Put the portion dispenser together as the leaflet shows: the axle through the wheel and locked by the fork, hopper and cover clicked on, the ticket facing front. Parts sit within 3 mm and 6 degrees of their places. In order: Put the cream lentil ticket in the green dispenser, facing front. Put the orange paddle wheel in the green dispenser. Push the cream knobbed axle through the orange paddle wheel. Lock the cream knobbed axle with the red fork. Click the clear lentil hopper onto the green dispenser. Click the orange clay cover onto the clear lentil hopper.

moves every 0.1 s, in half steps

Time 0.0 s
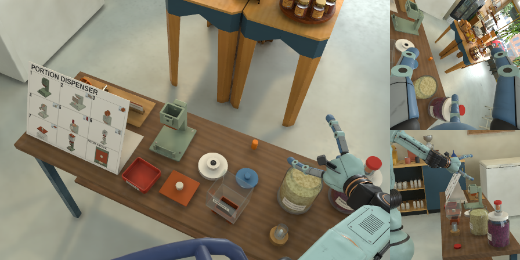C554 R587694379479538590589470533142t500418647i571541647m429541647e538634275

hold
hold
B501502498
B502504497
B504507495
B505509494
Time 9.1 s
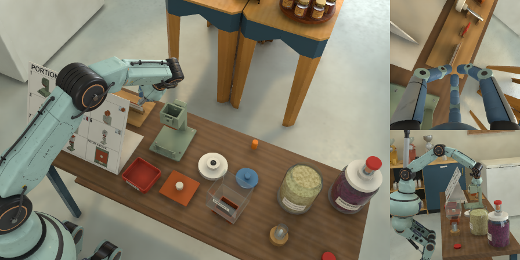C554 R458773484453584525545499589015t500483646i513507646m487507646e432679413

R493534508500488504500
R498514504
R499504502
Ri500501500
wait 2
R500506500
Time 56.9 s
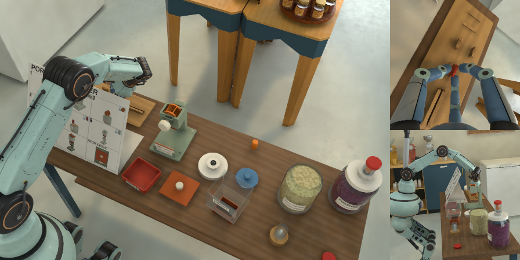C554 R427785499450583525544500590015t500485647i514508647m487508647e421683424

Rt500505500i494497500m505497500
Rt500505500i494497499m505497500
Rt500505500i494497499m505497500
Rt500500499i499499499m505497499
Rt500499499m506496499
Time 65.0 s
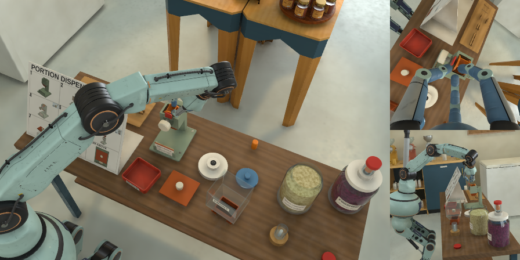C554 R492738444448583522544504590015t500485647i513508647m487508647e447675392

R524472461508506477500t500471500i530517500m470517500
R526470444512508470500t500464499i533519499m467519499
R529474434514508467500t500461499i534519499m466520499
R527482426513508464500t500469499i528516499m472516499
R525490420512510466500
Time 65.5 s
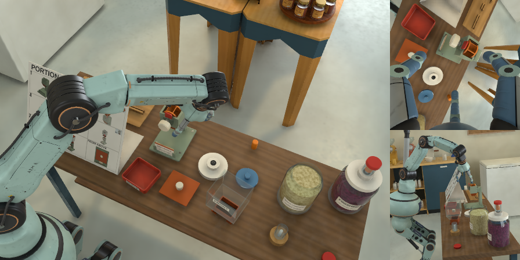C554 R500731430472590534548483586120t500431647i558534648m442533647e436657381

R526494416512510466500t500493500
R526500407512510466500t500497500
R524508402511512467500t500499500
R524514399510512469500
R525520397508512473500
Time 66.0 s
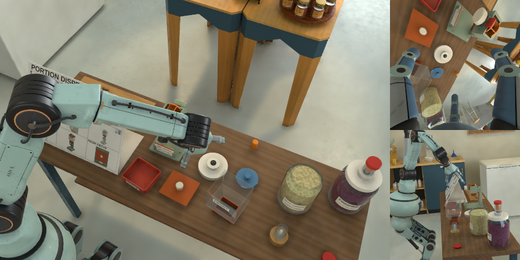C554 R508732406504589546546458578142t500419647i570540647m430540646e424646370

R525526400508512477500
R530532400506514481500
R531540403504514484500
R533550411502512488500
R536558422501512489500
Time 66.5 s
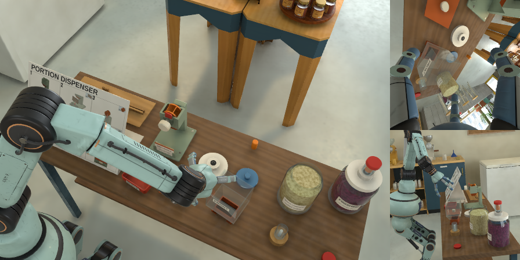C554 R518741377527582551545443568142t500419647i570540647m430540646e428646361

R538566439499512493500
R536564456498510495500
R526550473497508496500
R516532488
R506514497
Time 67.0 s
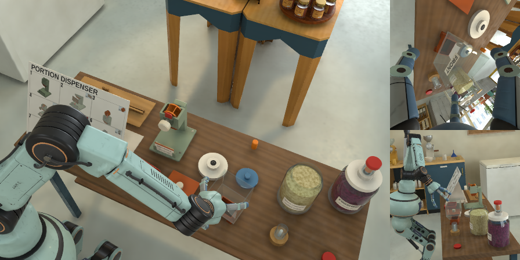C554 R526756366534581548548441565142t500419647i570540647m430540646e438653356

hold
R500500500
hold
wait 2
R504504505
R508510511
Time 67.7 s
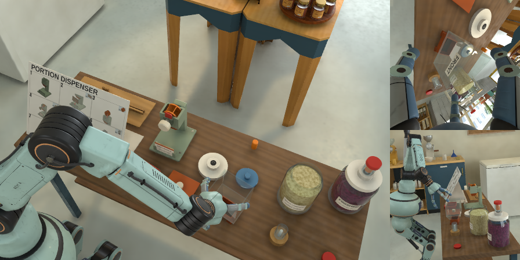C554 R527757367534581548548441565142t500419647i570540647m430540646e439654356

R514520517499502497500
R516526520
R516528520
R514526517
R509520512
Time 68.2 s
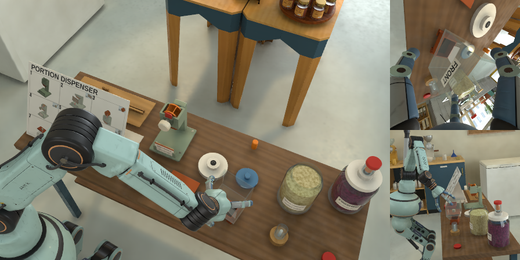C554 R531763372536581547548441565142t500419647i570540647m430540646e443658358

R505512507500500500500
R503506504
hold
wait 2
Ri495497501m506497501
hold
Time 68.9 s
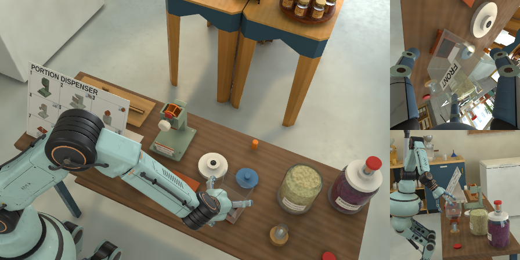C554 R531765373536581547548441565141t500419647i567539647m433538647e444659358

Ri495497500m506497501
Ri495497500m506497500
Ri495497500m506497500
Ri494497500m506497500
Ri493497500m507496500
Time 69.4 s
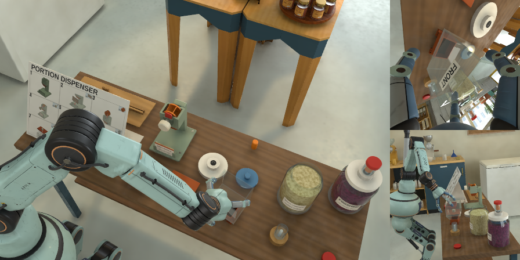C554 R531765373536581547548441565132t500420647i563535647m439535647e444659358

Ri491497500m508496500
Ri488496501
Ri484496502
Ri480495502
Ri478495502m509498501
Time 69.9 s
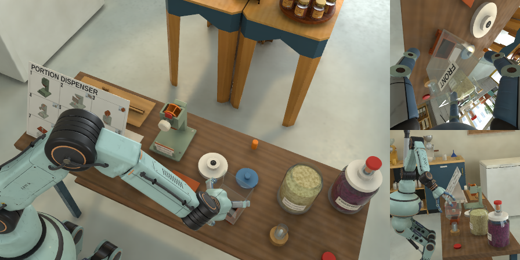C554 R531764373536581547548441565130t500420647i559534646m437533646e444659358

hold
hold
hold
R500498500
R500494500
R499486502
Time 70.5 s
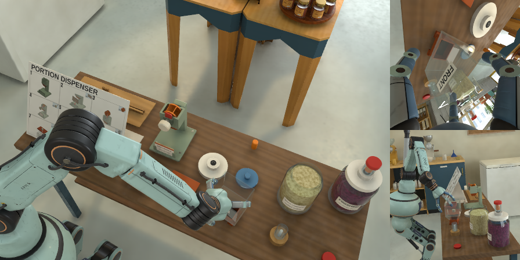C554 R531764373535581547548441565130t500420647i556532647m435532645e444659358

R497478505
R496468511i484498501
R495456518500498500500m514498502
R490448526500496500500
R487442536
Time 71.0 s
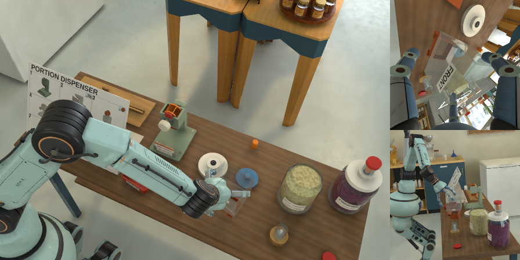C554 R530755377535581547547441566130t500420647i556532647m434532645e438654360

R484438546500496500500
R479436555
R476440560500496500500
R476440564500494500500
R474442568502494501500
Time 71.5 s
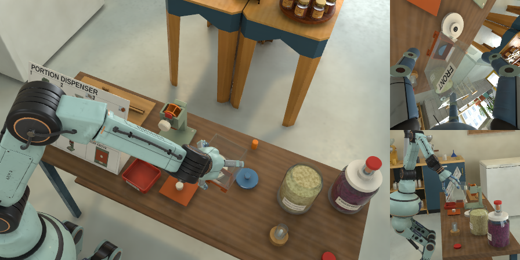C554 R523737393533581548544442568130t500420647i556532647m434532645e427647366

R471446569
R470446570501496498500
R470448570501494498500
R469450569502494501500
R467452569502496501500
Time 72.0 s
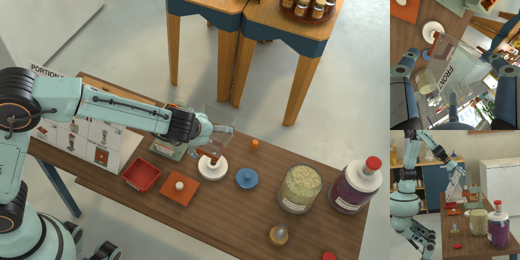C554 R515723413531581550542441569130t500420647i556532647m434532645e416642371

R465454572500496500500
R463454571500494500500
R460454572
R457458570502494501500
R452464567
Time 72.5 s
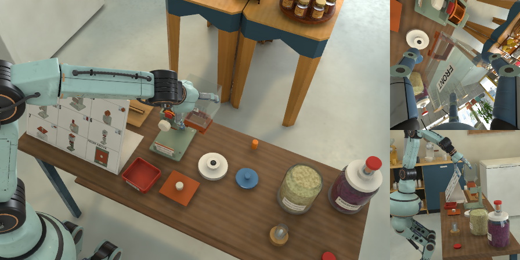C554 R505712430529581551539442571130t500420647i556532647m434532645e407639374

R449470563501494498500
R447480555
R446490548502496501500
R450500537502496501500
R456506526500496500500
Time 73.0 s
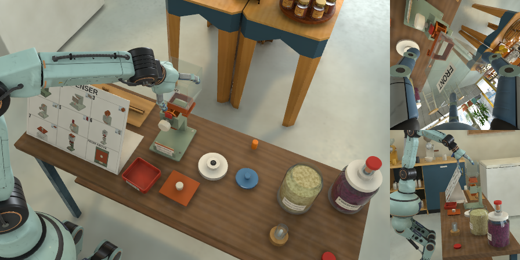C554 R489708445527581552536441572130t500420647i556532647m434532645e398637373

R467512514
R476512507
R485510503502498501500
R493508501
R498506499
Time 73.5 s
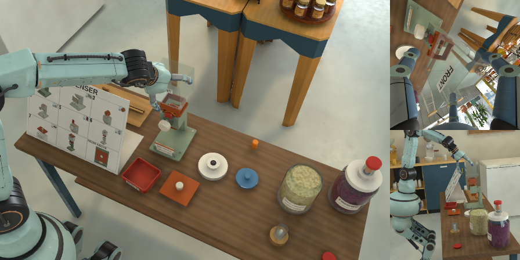C554 R485711447526581553536441573130t500420647i556532647m434532645e396636373

R500502500
hold
hold
hold
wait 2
R499502502
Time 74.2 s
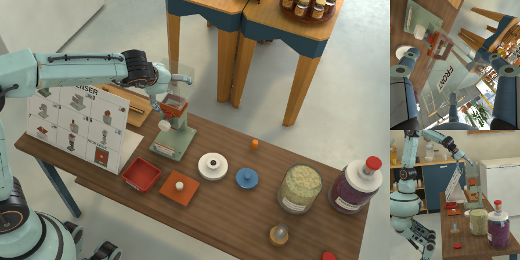C554 R485712447526581553536441573130t500420647i556532647m434532645e396636373

R498504504
R496506507
R496508507
R496508507
R497506505
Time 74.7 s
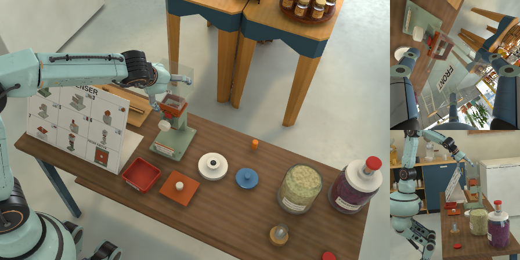C554 R484714448526581553536441573130t500420647i556532647m434532645e396637373

R499506502
R499510497
R499512497
R499512497
R499512497
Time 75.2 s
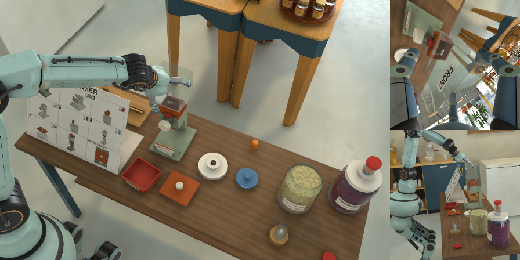C554 R484716448526581553536441572130t500420647i556532647m434532645e397637374

R499512497
R498514499
R498516499
R500516500
R500514500
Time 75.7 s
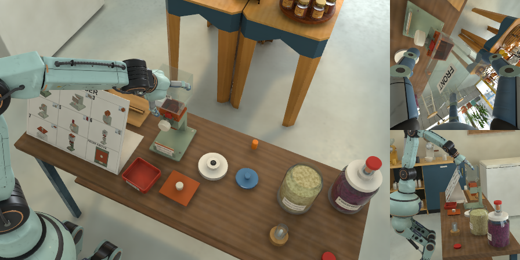C554 R484720448526581553535441572130t500420647i556533647m434533644e398637374

R500512500
hold
hold
R501496503
R501486503
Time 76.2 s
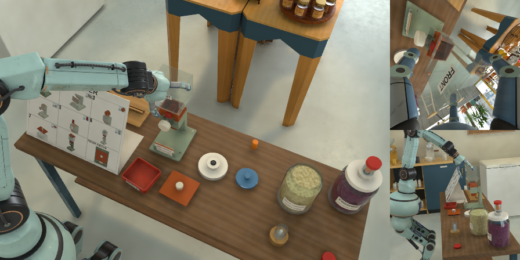C554 R483721448526580554535440572131t500420647i555535647m433534644e398637374

R502488501
hold
R498494499
hold
Ri490498501m510498502
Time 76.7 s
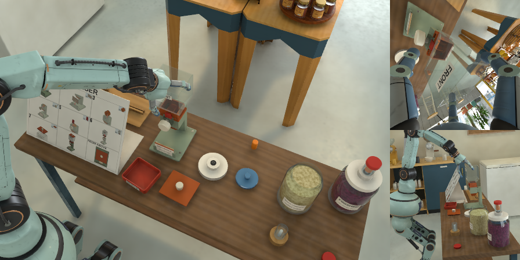C554 R484719448525581553536441573129t500420647i555531648m434530645e398637374

Ri496500500m504500501
Rt500499500i501501500m499501500
Rt500496500i503503500m498503500
Rt500496499i504504500m496504499
Rt500499499i513509499m492509500
Rt500502500m496509501
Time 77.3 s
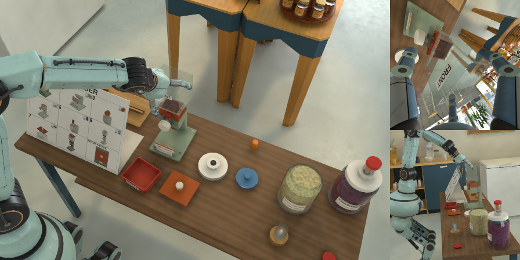C554 R483719448526581553536441572137t500416646i559533648m430533644e397637374

Rm501506502
R498498499
R497488494i501501500m503500501
R493478484
R490466476
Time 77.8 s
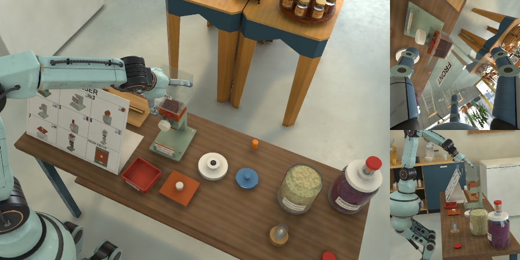C554 R483716446526581553536441572142t500418646i571541647m429540646e396636373

R487460474
R491474484
R497490494
hold
hold
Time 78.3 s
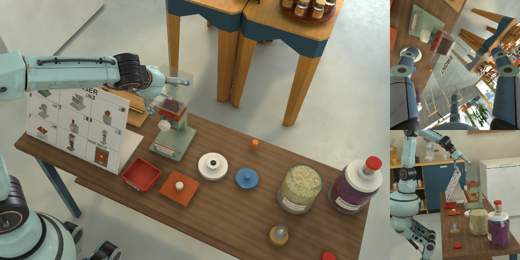C554 R481711443526581553536441572142t500418646i571541647m429540646e391635370

R495498493497500501500t500506500i495497500m506497500
R486494483496502500500t500513500i490494500m511494500
R474494468490504497500t500512500i490495500m511495500
R463502450485506494500t500509500i491495500m510495500
R460522439479506493500t500506500i491495500m510494500
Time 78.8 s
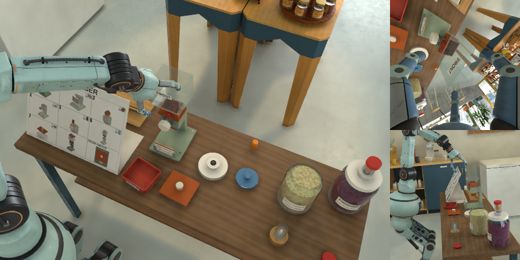C554 R477710437529583548536444575123t500431647i560535647m440534647e385634366

R465544435474508493500t500505500i491495500m510494500
R478564440473508494500t500505500i491495500m510494500
R490580447473508494500t500506500i491495500m510494500
R503588458474508493500t500508500i491495500m510494500
R510590469474508493500t500509500i490494500m510494500
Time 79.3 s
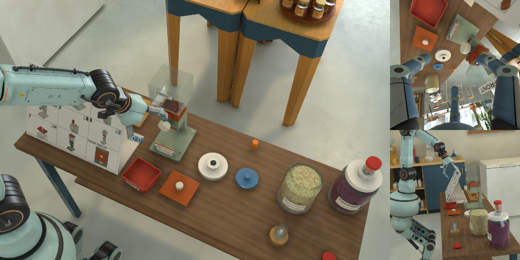C554 R472728420538589524539461584091t500442647i546526647m457525647e382633364

R518584476476508494500t500509500i490494500m510494500
R522582480476508494500t500508500i490494500m511494500
R525580484478506495500t500508500i489494500m511494500
R524578486478506495500t500511500i489494500m511494500
R527578485478508495500t500512500i489493500m511494500
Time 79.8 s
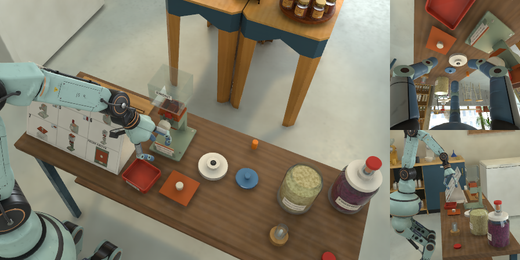C554 R478751414544590502543477588058t500456647i530518647m473516647e397637376

R529580484478508495500t500512500i490494500m505497500
R531586481476508494500t500513500i494497500m504498500
R533586482476508494500t500513500i496498500m502499500
R530582482478506495500t500504499i493496498m507496498
R528572483480506496500t500511495i483490492m517490492
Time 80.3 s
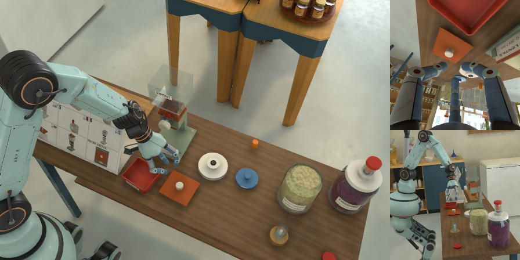C554 R486771409547586482548492588033t500474647i521512647m479512647e416650392

R519550486484506496500t500503500i501500500m499500500
R512530491490504497500i505503502m495503502
R505512496
Ri504502501
hold
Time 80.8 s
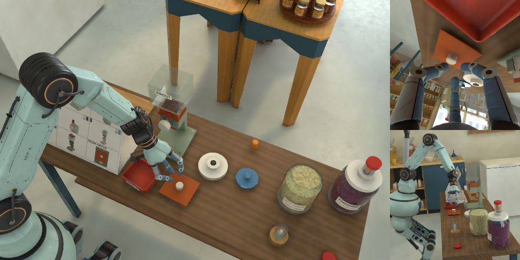C554 R490781406548583472551500586029t500477647i519511647m481511646e422656397

R500500500
Rt500488500i494497500m506497500
Rt500482500
Rt500484500m505497500
hold
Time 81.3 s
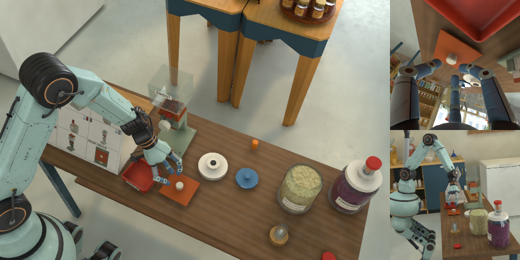C554 R490781406548583472551500586033t500460647i514508647m486508647e422656397

Ri499499500
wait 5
R505506498
R514514496
R522522494500498500500
R527528492
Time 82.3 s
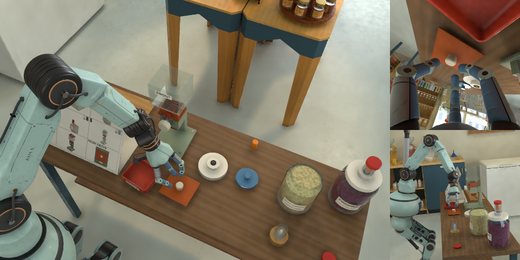C554 R492784406548583472550500587033t500459647i514508647m487508647e424658398

R526530489
R521530491
R514524492
R507514495
R504506497
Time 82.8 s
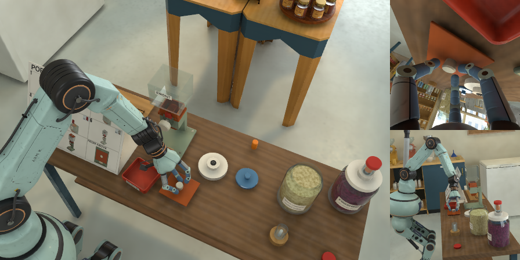C554 R497791403549583472550500587032t500459647i513507646m487508647e430663399

hold
Ri501501501
Ri502501502
Rt500509500i502501501m504498500
Rt500508500i497498500
Rt500508500i497497500
Rt500508499i497497500m504498500
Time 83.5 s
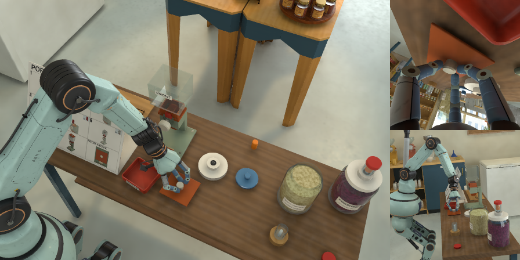C554 R497791403549583472550500587024t500465647i511507647m490506647e430663399

Rt500508499i497497500m503498500
Rt500509499i497497500
Rt500509499m504497499
Rt500510498i497495500m505496499
Rt500512497i497493499m505495498
Rt500512496i496491497m506493496
Rt500511496i496491496m505493496
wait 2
R500496500
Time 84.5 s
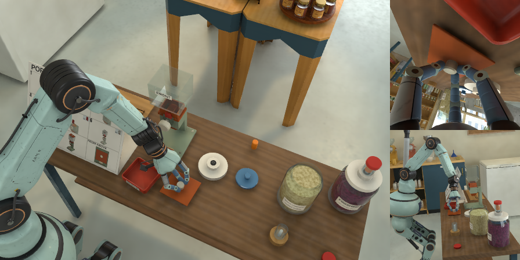C554 R497791403549583472550500587018t500469648i509506648m492505648e430663399

R500486500
R500466500
R498444504
R496422507498498499500
R492406511
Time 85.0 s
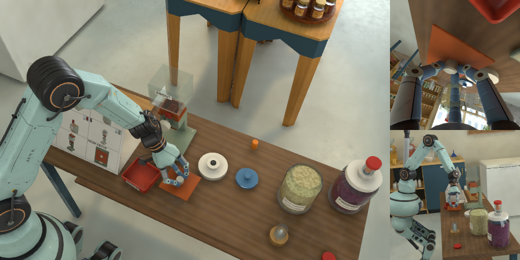C554 R497782404549583472550500587018t500469648i509506648m492505648e424656395

R488400514
R489396517
R488394518499498502500
R485394519
R482398520500498500500
